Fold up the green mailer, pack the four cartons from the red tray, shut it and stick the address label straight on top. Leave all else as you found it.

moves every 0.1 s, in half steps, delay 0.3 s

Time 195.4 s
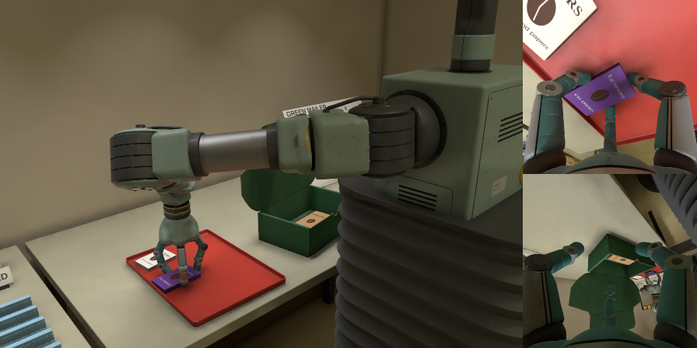C520 R594607549452588497449469420084t500450647i543525646m457525647e692548544 L451645480500600500573500568063t500539646i534481646m464481646e453555417

hold
hold
Li489504498
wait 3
L501476498
L504450498501502498500
L513424503501510498500
L526420506500522500500
L548434515500544500500
L566454522500564500500
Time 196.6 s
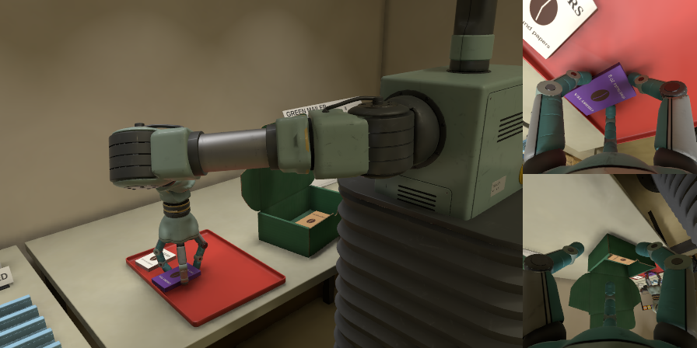C520 R594608549452588497449469420084t500450647i543525646m457525647e692548544 L451643480500600500573500568061t500538646i534482646m465482646e453554416

L577472526500576500500
L582478527500580500500
L584482527500580500500
L584480527500582500500
L584482527500582500500i488504497m513504497
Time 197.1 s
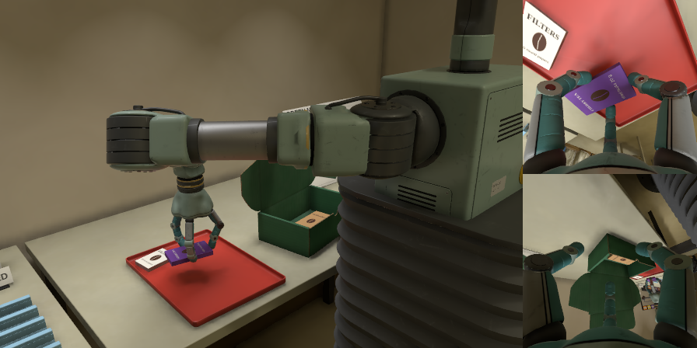C520 R594607549452588497449470420084t500450647i543525646m457525647e692548544 L461630484500600500592500540061t500538646i534482646m465482646e453548418

L584482527501580498500
L584482527501580498500
L584482527498580499500
L584480527500580500500
L583480529500580500500
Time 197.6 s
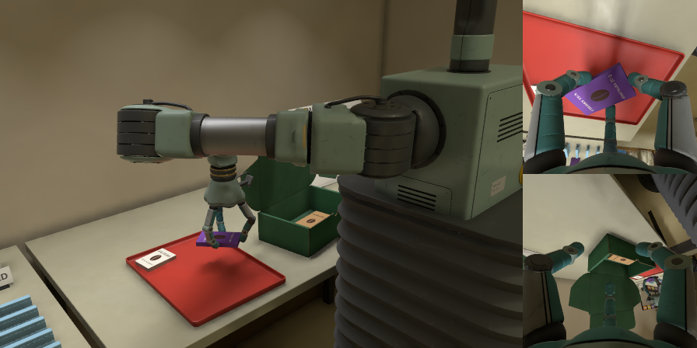C520 R594607549452588497449469420084t500450647i543525646m457525647e692548544 L479627490500600500598500480061t500538646i534482646m465481646e455547427

L581482532501580498500
L578486538500582500500
L572490548500582500500
L567492560500580500500
L562496569501580498500i487504497e543528579
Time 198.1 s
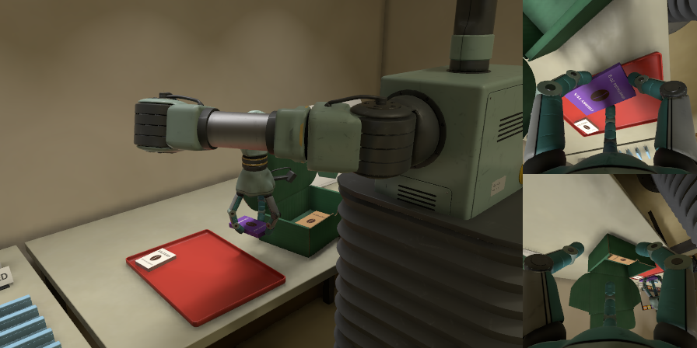C520 R594607549452588497449469420084t500450647i543525646m457525647e692548544 L496623496500600500574500433061t500538646i534482646m465481646e458547441

L561496573501580498500e549528581
L560498572500582500500e553530579
L560498572500582500500e557526578
L561496573500582500500e558530571
L560496575503580500500
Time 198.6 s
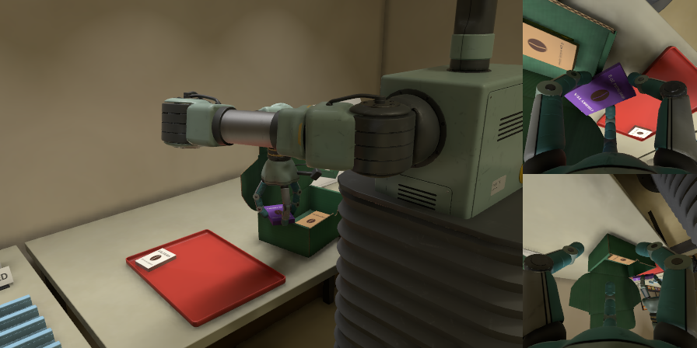C520 R594607549452588497449469420084t500450647i543525646m457525647e692547544 L512622510500600500516500401061t500538646i534482646m465481646e467550458

L560498575503580500500
L555498571503576500500
L541498548500554500500
L520498522500528500500i487503497
hold
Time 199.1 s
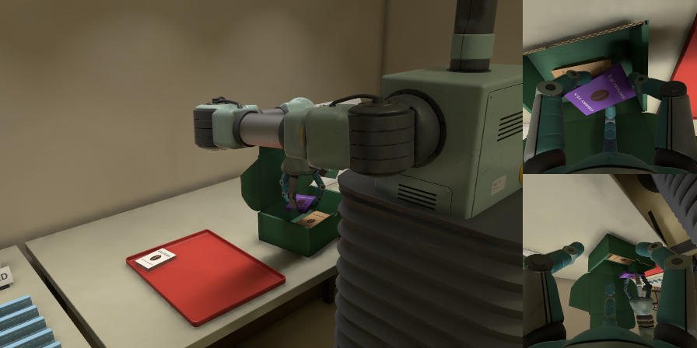C520 R594607549452588497449470420084t500450647i543525646m457525647e692547544 L525622527500600500457500410061t500538646i534482646m465481646e479556473

L498496496503502500500
hold
hold
L500518497
L498540496500500500500
